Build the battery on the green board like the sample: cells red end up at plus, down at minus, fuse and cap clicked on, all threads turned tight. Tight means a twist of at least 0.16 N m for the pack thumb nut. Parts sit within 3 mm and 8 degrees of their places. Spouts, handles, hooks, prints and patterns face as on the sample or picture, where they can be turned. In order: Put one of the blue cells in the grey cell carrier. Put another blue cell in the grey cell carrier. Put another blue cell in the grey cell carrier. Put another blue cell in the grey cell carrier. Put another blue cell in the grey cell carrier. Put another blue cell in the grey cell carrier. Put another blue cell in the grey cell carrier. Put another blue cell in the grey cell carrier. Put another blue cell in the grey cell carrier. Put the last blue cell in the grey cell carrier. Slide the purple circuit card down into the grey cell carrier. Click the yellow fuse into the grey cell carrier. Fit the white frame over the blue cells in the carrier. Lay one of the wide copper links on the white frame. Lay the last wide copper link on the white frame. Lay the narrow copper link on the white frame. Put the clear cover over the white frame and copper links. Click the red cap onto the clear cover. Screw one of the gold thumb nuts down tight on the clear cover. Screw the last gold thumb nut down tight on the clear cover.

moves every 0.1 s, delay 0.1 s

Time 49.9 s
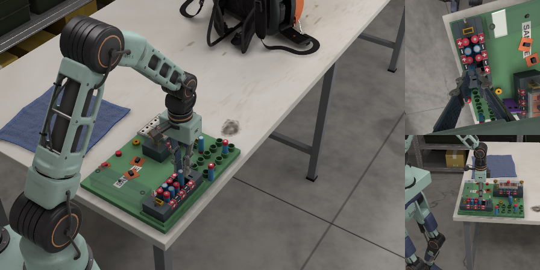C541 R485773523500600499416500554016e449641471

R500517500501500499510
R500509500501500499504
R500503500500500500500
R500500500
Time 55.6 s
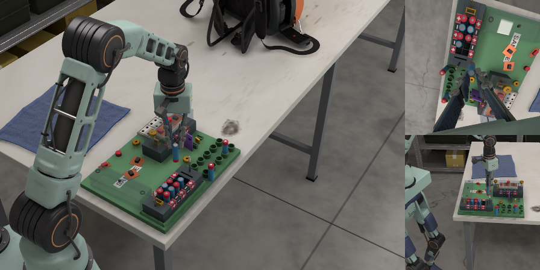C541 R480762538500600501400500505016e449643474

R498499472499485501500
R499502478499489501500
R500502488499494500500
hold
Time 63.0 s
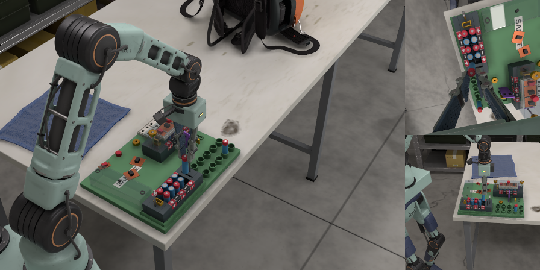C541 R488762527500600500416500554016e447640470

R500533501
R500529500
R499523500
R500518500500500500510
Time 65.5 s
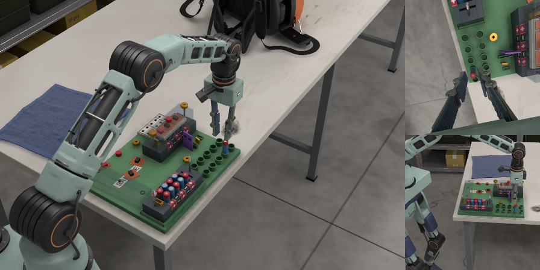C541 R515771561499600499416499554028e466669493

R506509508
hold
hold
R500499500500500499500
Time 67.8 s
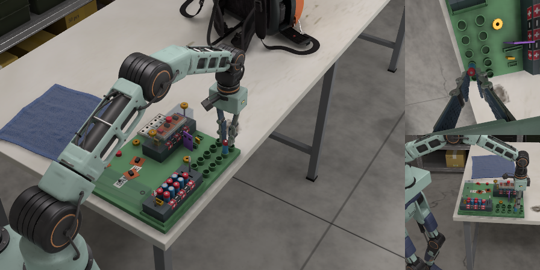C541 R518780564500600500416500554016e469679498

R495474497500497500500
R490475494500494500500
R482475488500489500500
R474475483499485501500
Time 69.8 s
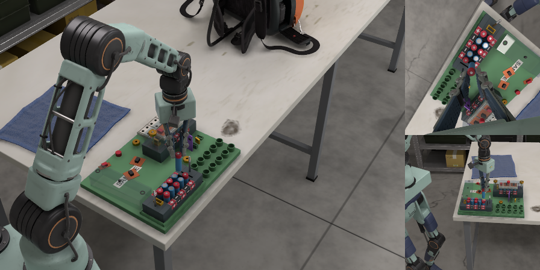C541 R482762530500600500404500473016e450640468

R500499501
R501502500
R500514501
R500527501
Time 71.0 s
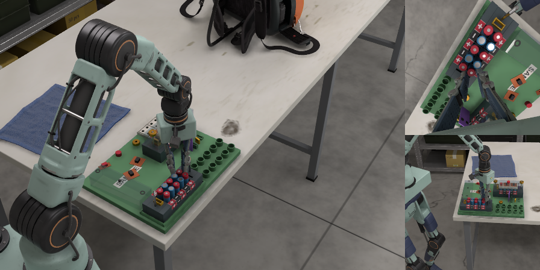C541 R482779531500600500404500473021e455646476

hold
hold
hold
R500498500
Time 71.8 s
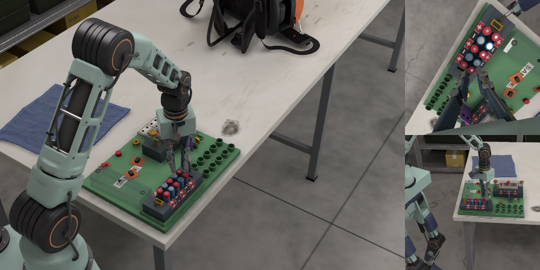C541 R482775531500600500403500474016e453645475

R497491512500508500500
R495495519500513500500
R495498525499516500500
R497500527500518500500
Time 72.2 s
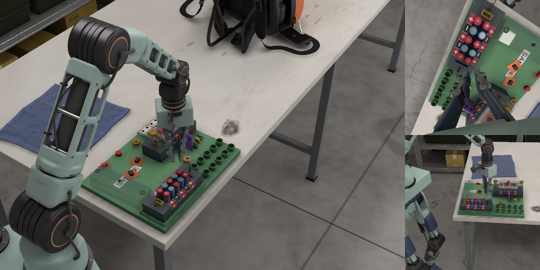C541 R481771537500600500401500488013e451645476

R499501527500519500500
R502501526500519500500
R504502526501519500500
R507503524501518499500
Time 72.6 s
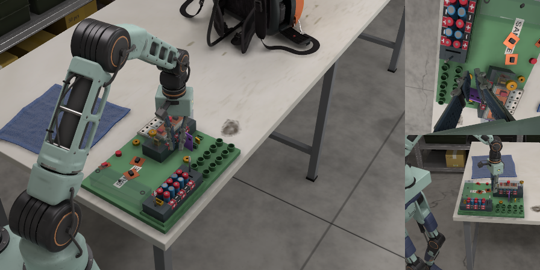C541 R481771549500600499401500517013e450650484

R509503524500518499500
R511502524500519500500
R514502523501519500500
R516502521501518500500
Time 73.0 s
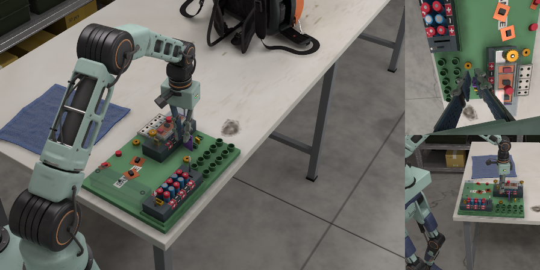C541 R485772560500600499410500544013e451657492

R515502518501515500500
R513503514501515499500
R507502508500529499500
R502500502500546500500
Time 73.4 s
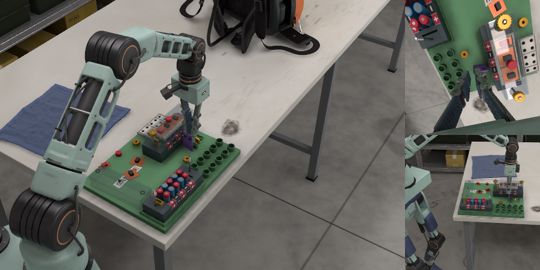C541 R492774566500600500425500567013e453664498

R500500500501554500500
R500500499501555499500
R499500500500554499500
R499500500500554500500
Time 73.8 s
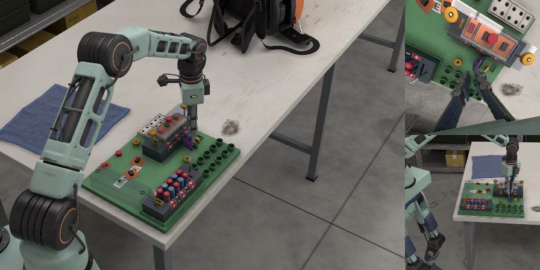C541 R492773567500600500496500600013e449666501

R500500500500555500500
R501500500500552499500
R500501500500532499500
R499502500
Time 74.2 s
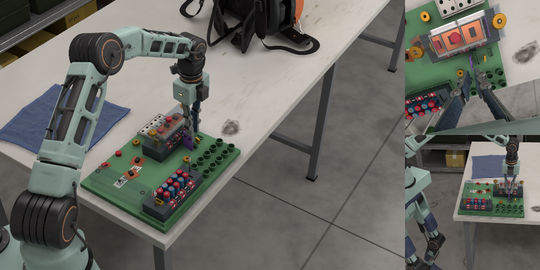C541 R492773567500600500567500575013e443667503

hold
R500501500
hold
hold
R500505500501501500500
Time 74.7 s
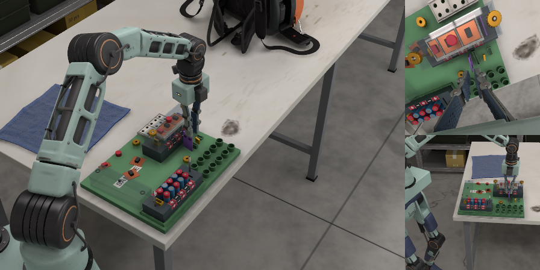C541 R492774567500600500569500572013e443668504

R500511501
R500513501500501500500
R500511500
R500507500
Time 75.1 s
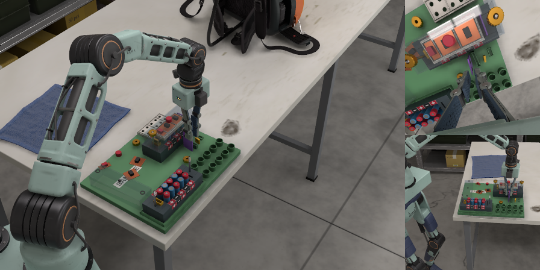C541 R492778567500600500570500571013e443669505

hold
hold
R500499500500500500487
hold
R501500500
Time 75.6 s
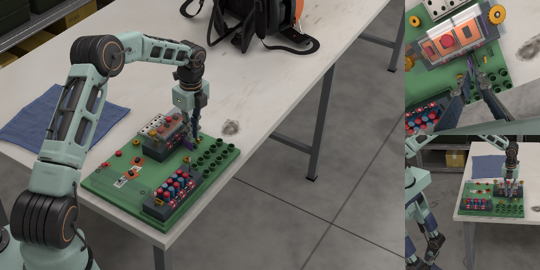C541 R491780567500600500570500571013e443670505

hold
hold
hold
hold
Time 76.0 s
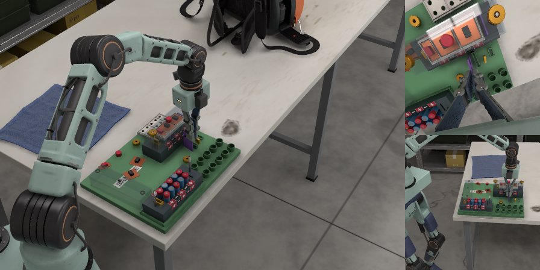C541 R492779567500600500570500571002e443670505

hold
R500489500
R500476499
R500468493500499500500
R500467485500498500500
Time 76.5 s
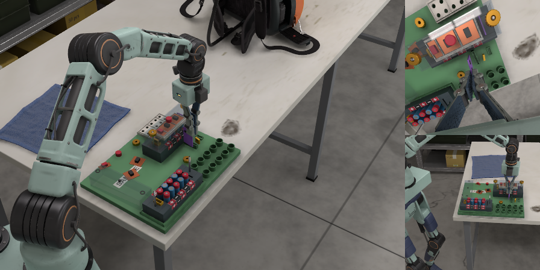C541 R492773566500600500570500571002e443668504

R500468471500496500500
R501468459500495500500
R501469453499494501500
R501471453499494501500e491470467
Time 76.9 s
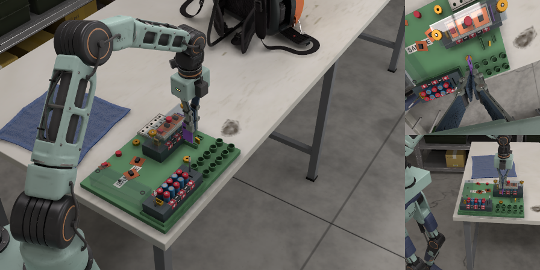C541 R492759552501600501566499575002e440654493

R501477452499494500500e491473467
R500484454498494500500
R501496466498495500500
R502509479499497501500
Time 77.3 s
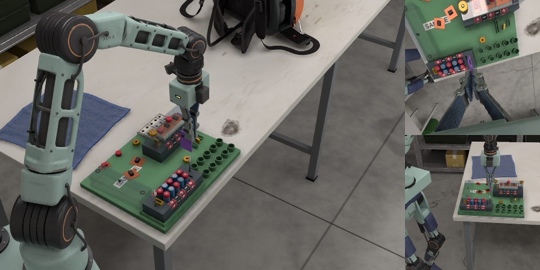C541 R492750532500600501558499581002e436642478

R501523491
R500531498
R500532501
R500528500
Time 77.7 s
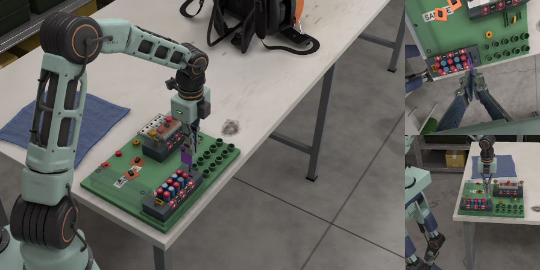C541 R492760529499600500557501582002e438642478

R500517500
R500507500
hold
hold
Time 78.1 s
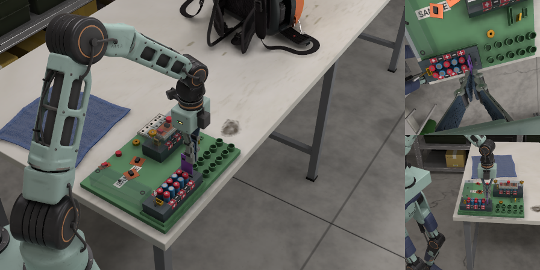C541 R492767529500600500557500582002e440645482

hold
R500503500
R499506500
R499508500500501500500
R500507500
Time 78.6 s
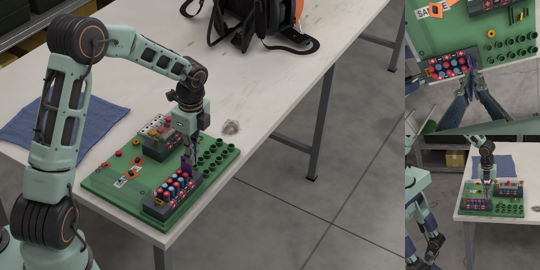C541 R492768529500600500557500582002e440645482

R500504500
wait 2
R500500500
R501498500
hold
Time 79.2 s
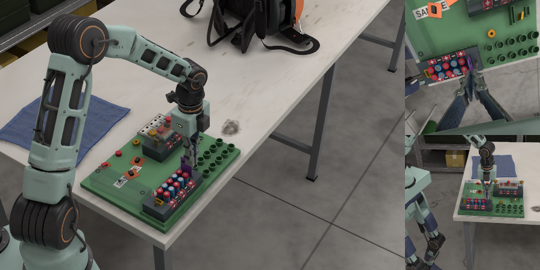C541 R492769529500600500558500582002e440646483

hold
R500502500
R500504500
R500503500
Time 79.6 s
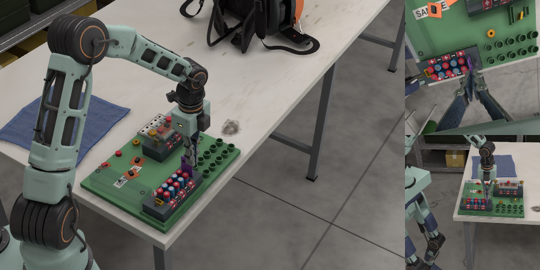C541 R492769529500600500558500582002e440646483

hold
hold
R500505500
R500509500
R500511500
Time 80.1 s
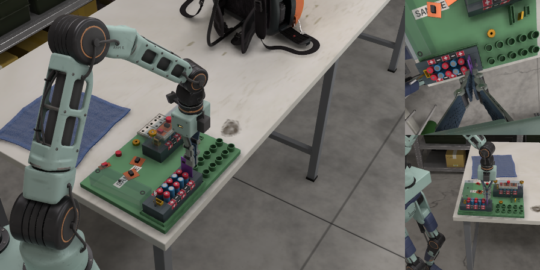C541 R492770529500600500558500582002e441646483

R500514500
R500516500
R499517500
R499515499
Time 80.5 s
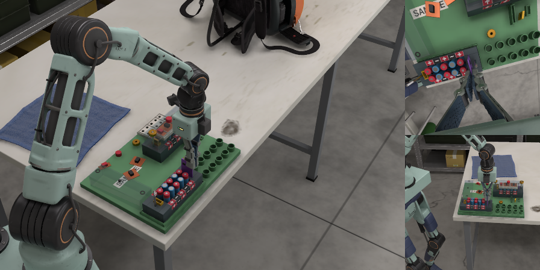C541 R492772529499600501558499582002e442647484

hold
hold
hold
R499506500
R499502500498500499510
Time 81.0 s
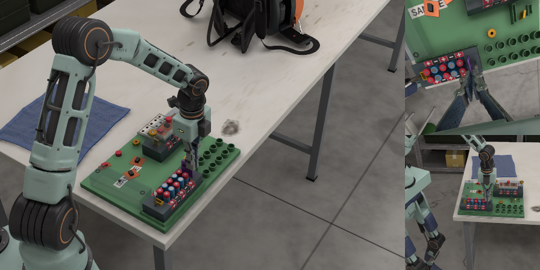C541 R492773529499600502558499582002e442647485

R499501500498500499507
hold
R500499500
R500497500
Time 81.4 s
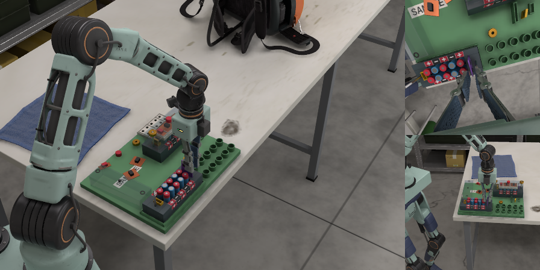C541 R492773529500600500558501581013e441648485

R500485500
R499475501500498500505
R493479505500492500500
R487491509500484500500
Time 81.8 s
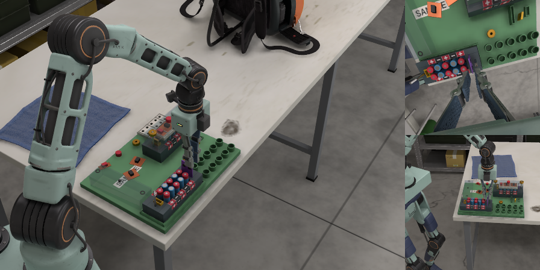C541 R492767529500600500557500582016e440645482

R490498507500472500500
R497500503500462500500
R501500500500458501500
R500501500500458501500
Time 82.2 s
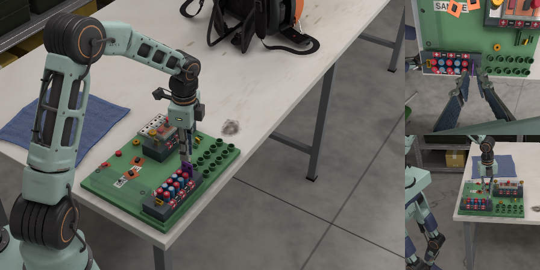C541 R488765532500600500520500598018e440643480

R500501500500458500500
R500500500500458500500
R500500500500458500500
R500500500500459500500
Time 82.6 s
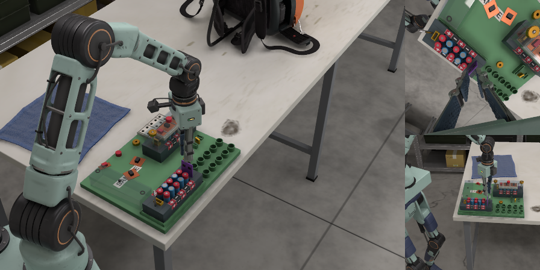C541 R488765532500600500457500590018e444643477

R500502500499467500500
R500503500499478500500
R500503500500489500500
R500501500
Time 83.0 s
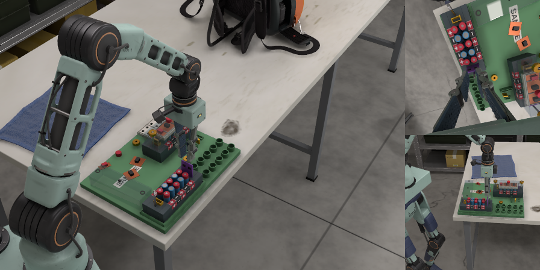C541 R488766532500600500420500560018e447643475

hold
hold
R500507500
R500515500500500501500
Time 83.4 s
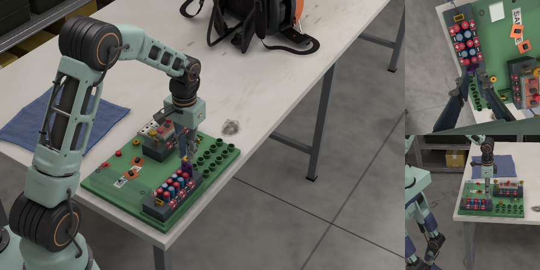C541 R488766532500600500418500557018e448643475

R499518500
R500516500
R500517498
R500522498
